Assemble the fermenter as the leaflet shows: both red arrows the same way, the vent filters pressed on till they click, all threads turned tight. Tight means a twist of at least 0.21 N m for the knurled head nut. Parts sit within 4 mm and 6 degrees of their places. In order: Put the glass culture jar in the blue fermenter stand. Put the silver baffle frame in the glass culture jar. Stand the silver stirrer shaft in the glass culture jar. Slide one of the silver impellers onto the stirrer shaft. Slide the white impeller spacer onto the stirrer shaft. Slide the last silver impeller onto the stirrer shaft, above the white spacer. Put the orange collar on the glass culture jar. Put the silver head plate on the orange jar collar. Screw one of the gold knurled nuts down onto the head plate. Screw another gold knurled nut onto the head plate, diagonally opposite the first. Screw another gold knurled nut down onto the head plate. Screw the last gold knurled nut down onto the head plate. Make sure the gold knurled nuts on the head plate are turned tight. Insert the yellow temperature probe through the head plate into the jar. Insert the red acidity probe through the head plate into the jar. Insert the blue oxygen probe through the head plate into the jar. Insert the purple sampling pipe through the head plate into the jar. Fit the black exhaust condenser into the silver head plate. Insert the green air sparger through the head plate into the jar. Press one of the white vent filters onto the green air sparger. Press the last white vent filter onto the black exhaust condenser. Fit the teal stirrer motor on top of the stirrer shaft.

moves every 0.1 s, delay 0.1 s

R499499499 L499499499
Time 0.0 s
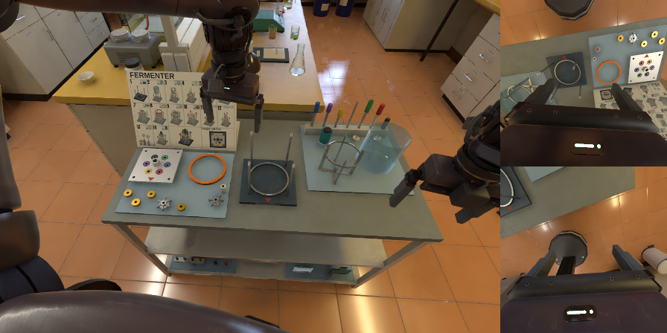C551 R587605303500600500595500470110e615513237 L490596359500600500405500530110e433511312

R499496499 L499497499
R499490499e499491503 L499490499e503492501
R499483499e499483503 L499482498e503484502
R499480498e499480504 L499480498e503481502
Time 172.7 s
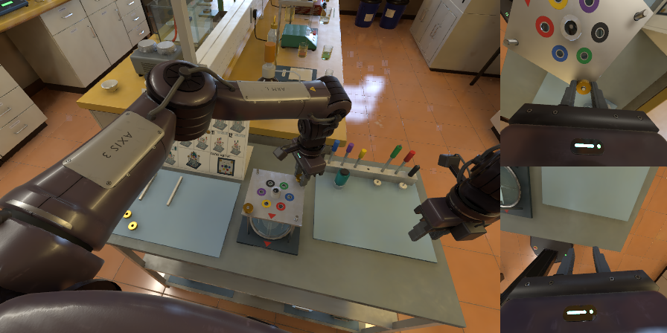C551 R594624298500600500600500506034e624534234 L538644351500600500471500596027e474552320

L498499498500551500500
L498499498500557500500e508485496
L498499498500558500500
L498499498500558500500
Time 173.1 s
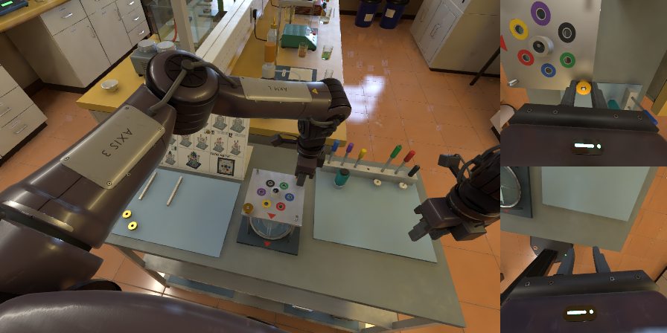C551 R594624298500600500600500506034e624534234 L538644351500600500536500593027e475547320

L498499498500558500500
L498499498500558500500
L498499498500558500500e509494495
L498499498500558500500e506499497
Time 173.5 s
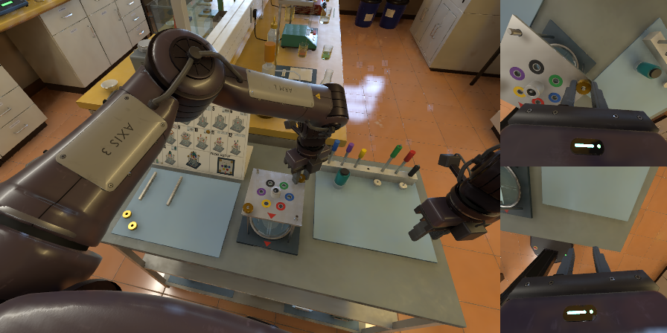C551 R594624298500600500600500506034e624534234 L538644351500600500591500541027e477541318

L498499498500558500500e503503499
L498499498500558500500e504504499
L498499498500558500500e503502499
L498499498500558500500e503502499
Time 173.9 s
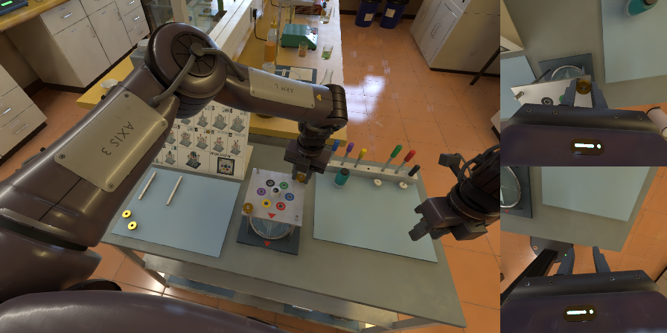C551 R594624298500600500600500506034e624534234 L538643351500600500589500454027e477540318

L498499498500558500500e503503499
L498499498500558500500e504504499
L498499498500558500500e504504499
L498499498500558500500e503503499
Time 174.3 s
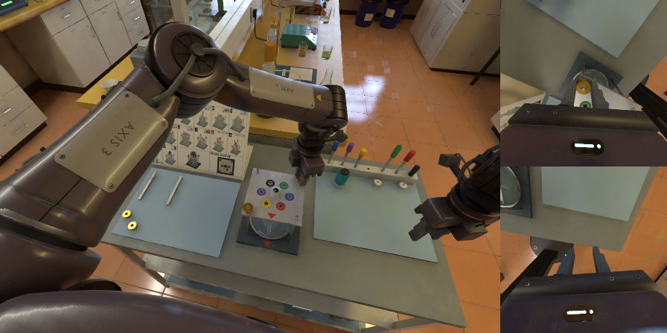C551 R594624298500600500600500506034e624534234 L538644351500600500520500402027e478540318

L498499498500559500500e503503499
L499499498500559500500
L499499498500559500500
L499499497500560500500
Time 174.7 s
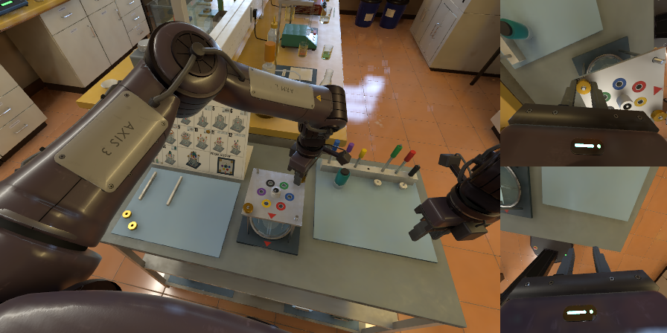C551 R594624298500600500600500506034e624534234 L538644351500600500429500430027e478539317

L498499498500550500500
L498499499500526500500
hold
hold
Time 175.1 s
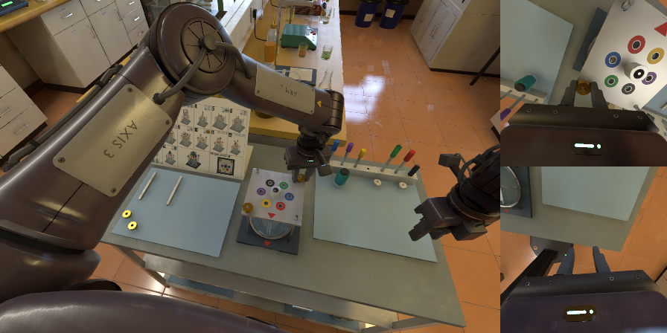C551 R594624298500600500600500506034e624534234 L538644351500600501401500488027e480534315

L498499499500501500500
L498499499500501500511
hold
hold
hold
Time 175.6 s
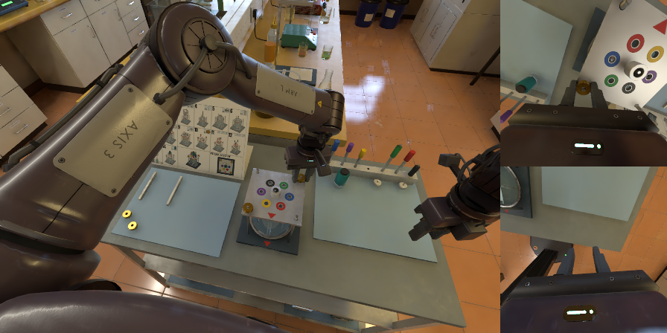C551 R594624298500600500600500506034e624534234 L538644351500600500400500490027e481534315

hold
hold
hold
hold
L498490499
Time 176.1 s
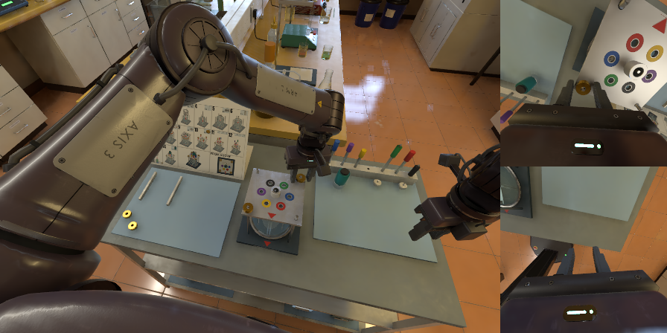C551 R594624298500600500600500506034e624534234 L538644351500600500400500491038e481534315

L498479499
L498468499500499500500
L494465498500496500500
L479479496500485500500
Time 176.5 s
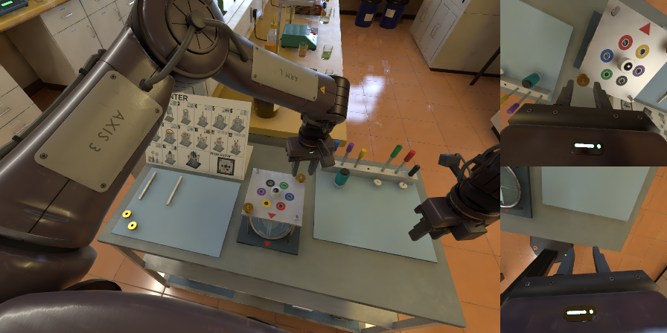C551 R594624298500600500600500506034e624534234 L538633351500600501401500490038e479528314

L463496495500474500500
L455507494500468500500e459505516
L453512494500466500503e458510515
L454514493499466500500e457515513
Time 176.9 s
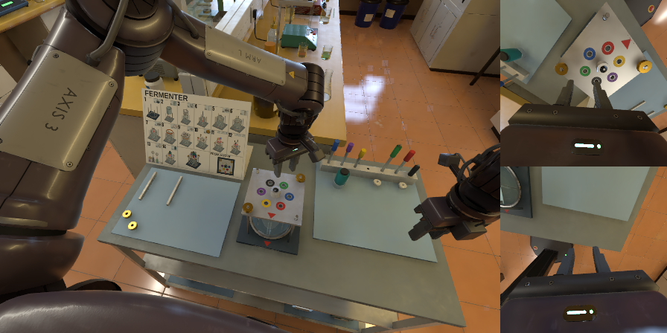C551 R594624298500600500600500506034e624534234 L522632349500600501413500451038e465524318

L456513492500466500500e456518511
L455513492500466500500
L455514493500467500500
L454514493500467500500e455520500
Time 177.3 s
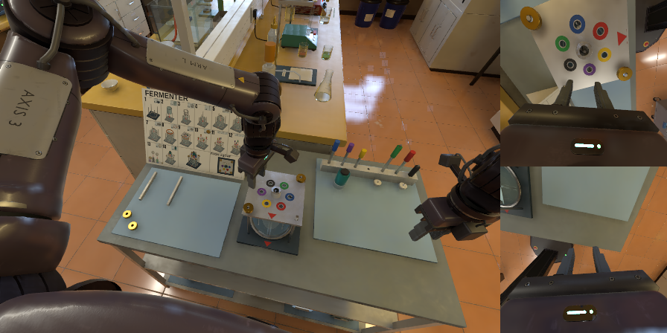C551 R594624298500600500600500506034e624534234 L503639346500600500449500414041e444530323

L454514493500466500500e454522497
L454514494500466500500
L455513493500466500500
L455513493500466500500
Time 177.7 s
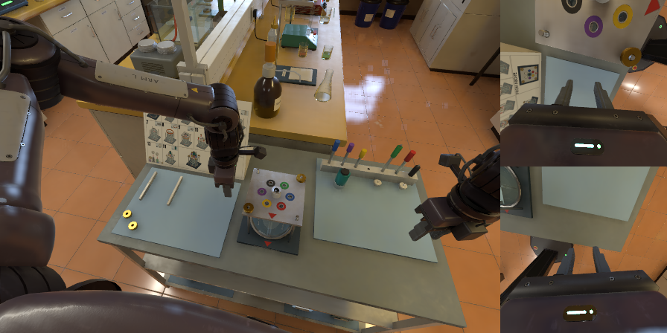C551 R594624298500600500600500506034e625534234 L485644344500600500493500400041e424538321

L455513493500467500503
L456514492500467500500
L456514493500466500500e464519479
L455513493500466500500e467518477
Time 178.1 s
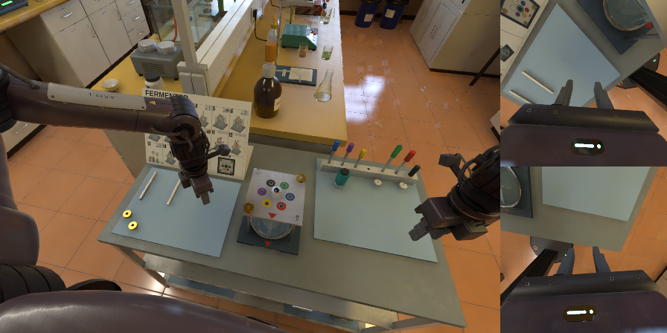C551 R594624298500600500600500506034e625534234 L463651341500600500550500413041e407544314

L454513493500467500500e471514476
L456513493500467500500e473513475
L456514493500466500500e477510475
L456514493500466500500
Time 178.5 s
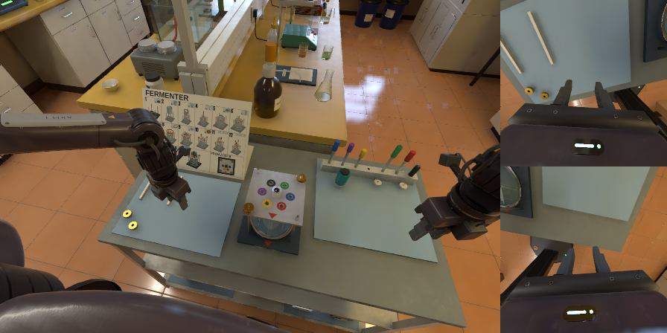C551 R595624298500600500600500506034e625534234 L443658339500600500587500450044e392551302

L455513493500467500500
L455513494500467500500
L456513493500466501500
L457513493500466501500
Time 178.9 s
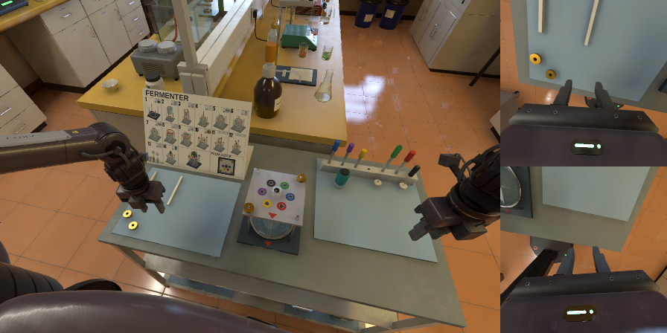C551 R595624298500600500600500506034e625534234 L423664337500600500600500500044e383554290

L457513493501468500500
L462513494501472500500
L469514495500477500500
L482515497500486500500
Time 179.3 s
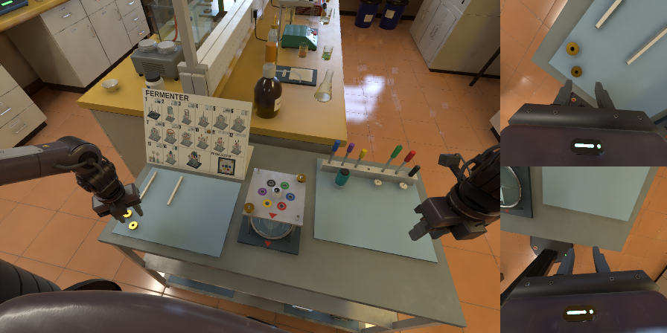C551 R595624299500600500600500506034e625534235 L405670334500600500589500546044e379555282

L493515498500494501500
L499509499
hold
L501499499501500500500
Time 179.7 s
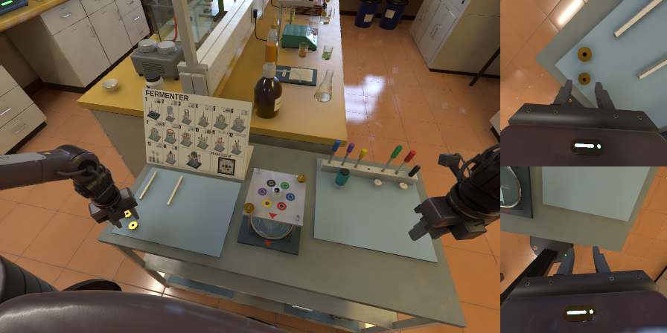C551 R595624299500600500600500506034e625534234 L402676334500600500584501554044e379556283

hold
hold
hold
hold
L502499499
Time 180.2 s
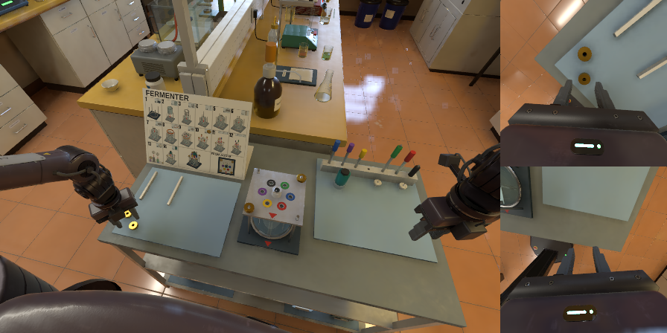C551 R595624299501600500600499506034e625534235 L402676334500600500584500554044e379556283

L503498499
hold
hold
hold
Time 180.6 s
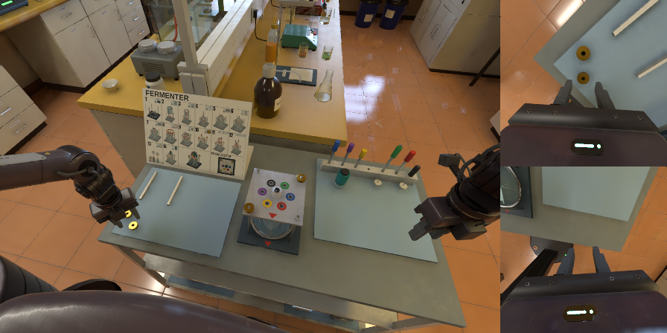C551 R595624299500600500600500506034e625534234 L402676334500600500584500554044e379556283

L500506499
L500513499499500499500
L500517499
L500517499
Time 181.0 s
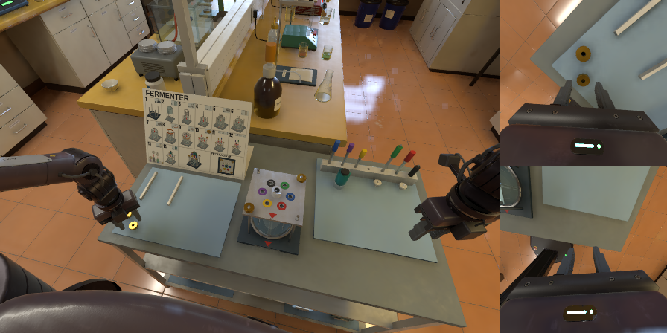C551 R595624299500600500600500506034e625534235 L402680334500600499584500554044e381557285

L500514498
L500510499
L500505499
hold
